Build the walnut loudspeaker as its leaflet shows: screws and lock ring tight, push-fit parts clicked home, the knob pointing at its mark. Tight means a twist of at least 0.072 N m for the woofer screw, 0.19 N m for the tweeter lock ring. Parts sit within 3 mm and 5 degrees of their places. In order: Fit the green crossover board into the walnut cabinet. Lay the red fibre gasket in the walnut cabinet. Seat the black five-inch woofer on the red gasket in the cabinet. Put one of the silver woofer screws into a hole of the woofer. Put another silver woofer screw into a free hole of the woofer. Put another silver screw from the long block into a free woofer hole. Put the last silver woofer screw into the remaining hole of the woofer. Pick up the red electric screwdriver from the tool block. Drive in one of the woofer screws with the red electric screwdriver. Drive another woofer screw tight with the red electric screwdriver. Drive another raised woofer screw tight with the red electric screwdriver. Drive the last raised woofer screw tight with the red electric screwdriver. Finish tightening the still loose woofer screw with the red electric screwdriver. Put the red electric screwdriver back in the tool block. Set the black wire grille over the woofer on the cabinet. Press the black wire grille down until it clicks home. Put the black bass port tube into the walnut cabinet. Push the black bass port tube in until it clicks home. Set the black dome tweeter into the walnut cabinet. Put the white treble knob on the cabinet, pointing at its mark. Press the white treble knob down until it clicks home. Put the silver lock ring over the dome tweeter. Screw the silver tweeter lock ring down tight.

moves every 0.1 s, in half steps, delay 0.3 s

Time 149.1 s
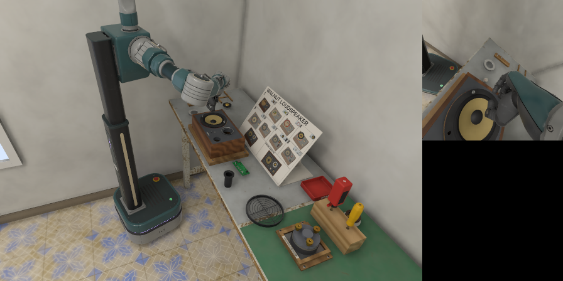C537 R507689560505599489463512592008t518531606i518563608m507543574r490540566l479539559e494613472

R496506501t499494501i499505500
R494514500t499489500i499511499
R492520501t498488501i498512499
R494520500
R494518502t499496500
R496518499i500501500
R496518499
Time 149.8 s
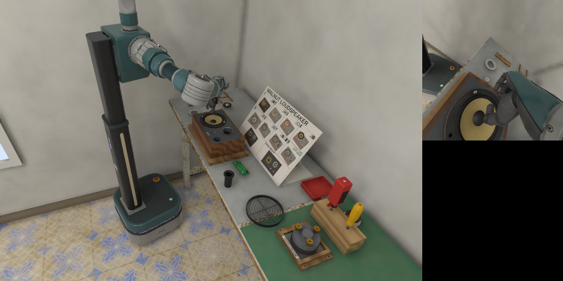C537 R507692560505599489463512592024t516520607i516574607m507543574r490540566l479539559e494613472

R497518499
R501512497
R505504496
R507500495
R505498496
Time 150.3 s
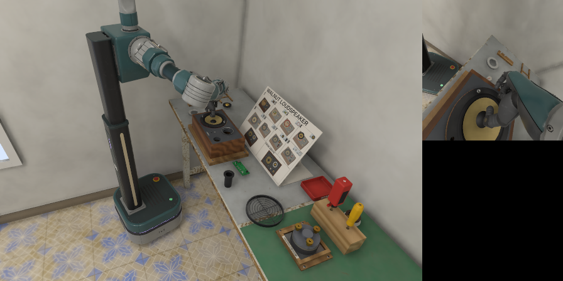C537 R507697560505599489463512592027t516517607i516576607m507543574r490540566l479539559e495615473

R503498497
hold
R497500499
hold
hold
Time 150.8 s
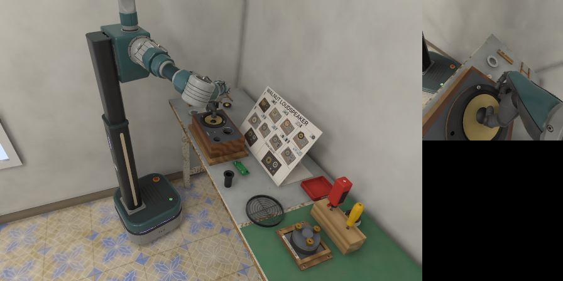C537 R508697559505599489463512592028t516517607i516577607m507543574r490540566l479539559e495615472

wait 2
R496498506
R493496511
R489498512
R487502507
hold
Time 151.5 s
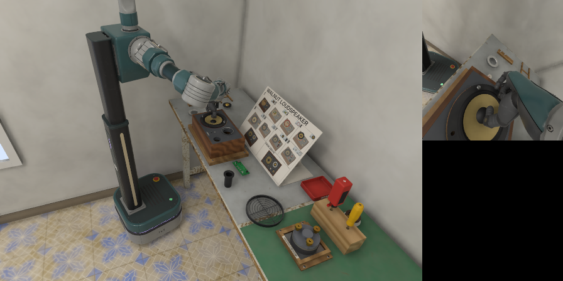C537 R508697559505599489463512592027t516517607i516576607m507543574r490540566l479539559e495615472

hold
R499500498
R502500495
R504500494
R504500494
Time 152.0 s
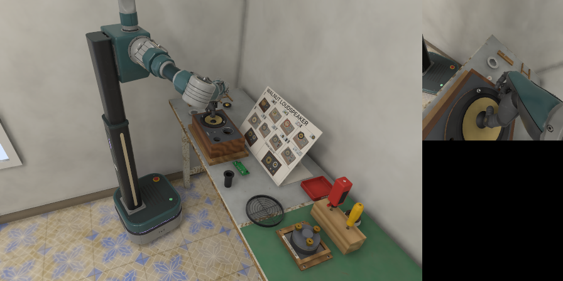C537 R507697560505599489463512592027t516517607i516576607m507543574r490540566l479539559e495616473

hold
hold
hold
hold
hold
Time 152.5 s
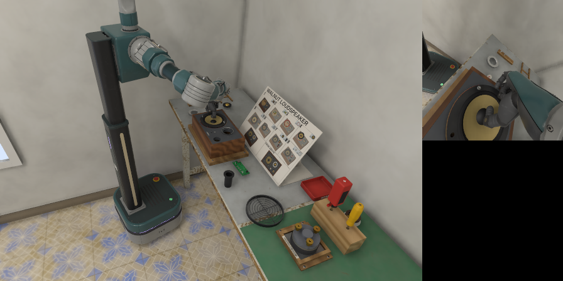C537 R508697559505599489463512592028t516517607i516578607m507543574r490540566l479539559e495615472

Ri500498501
hold
hold
Ri500497500
R499500498i500497499
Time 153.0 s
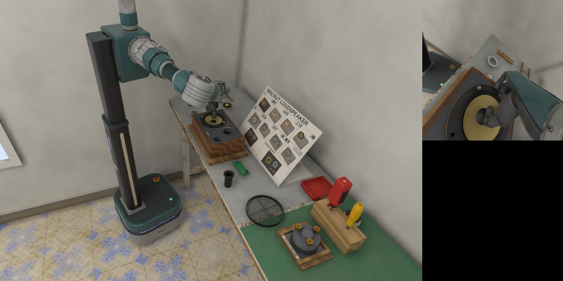C537 R508697559505599489463512592028t516517607i516578608m507543574r490540566l479539559e495615472

hold
hold
hold
Ri500496499
hold
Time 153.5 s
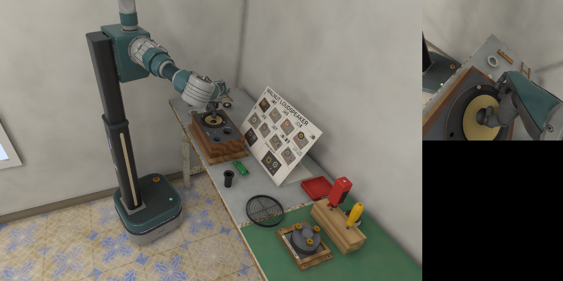C537 R508697559505599489463512592028t516517607i516577608m507543574r490540566l479539559e495615472

hold
hold
hold
hold
Ri500495498
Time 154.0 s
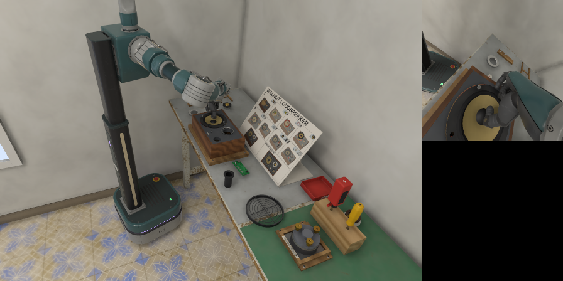C537 R508697559505599489463512592028t516517607i516577608m507543574r490540566l479539559e495615472

hold
Ri501495498
R498498501
R496492506
R494484513
R489470517i500496499
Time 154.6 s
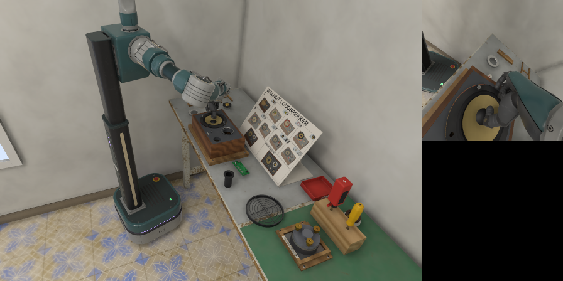C537 R508697559505599489463512592028t516517607i516577608m507543574r490540566l479539559e495615472

R488460519i499502501
R489456517i499503502
R490462514i499504501
R493476509
Ri500501500
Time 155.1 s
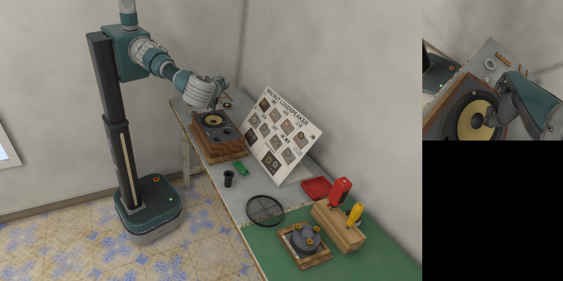C537 R507691562505599489463512592026t516517607i517573607m507543574r490540566l479539559e495615473

hold
hold
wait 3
R505502485503500501500
R511506466505500502500
R519510446510500503500
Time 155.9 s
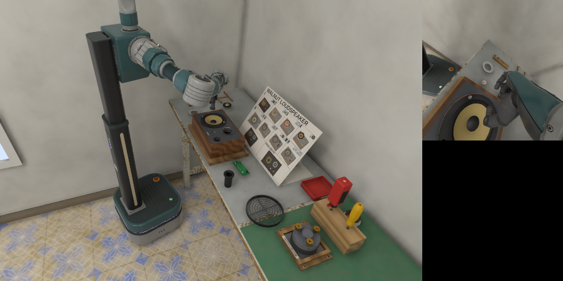C537 R506687563505599489463512592028t516517607i516576608m507543574r490540566l479539559e495614473

R521512435512500504500e462462471
R527514427515500505500
R527514427515500505500
R523516434512500504500
R519514446510500503500
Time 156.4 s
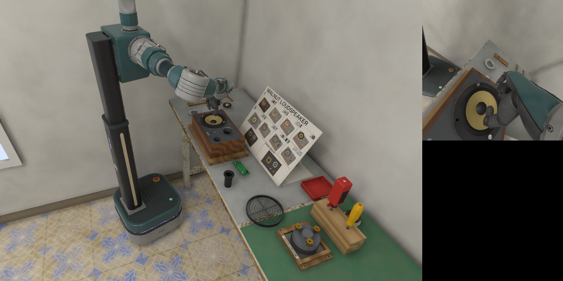C537 R510690552502600496463504593028t516517607i516576608m507543574r490540566l479539559e489608468

R513516464
R507520478503498501500
R502526489
R500526494
R499518496
